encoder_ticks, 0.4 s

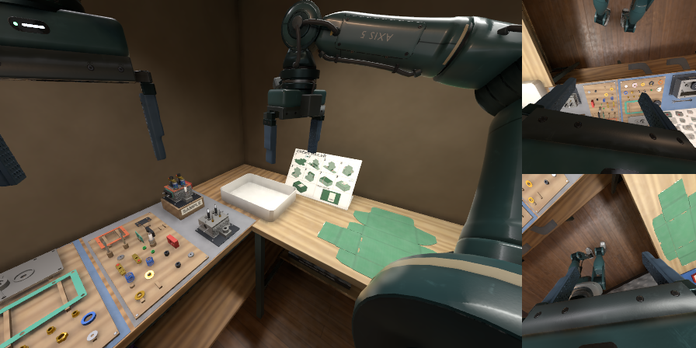R joints -13 131 40 98 -46 102 -148, 368 -310 493, 0 0 -100, 0 -100 0, 110. L joints 152 8 -111 76 -29 99 -119, 353 -1 544, 0 0 -100, 0 100 0, 110. Torso joints 475. Base. Head -34 25. Camera 107 -51 606, 75 -51 -42, -56 -83 0
1900,3543,2501,3161,1524,3205,367,110,3778,2134,782,2915,1719,3170,695,110,475,0,0,2048,1663,2329

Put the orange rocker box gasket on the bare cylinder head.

1899,3545,2501,3159,1524,3206,366,110,3777,2134,782,2914,1718,3169,695,110,475,11,3,2014,1663,2329
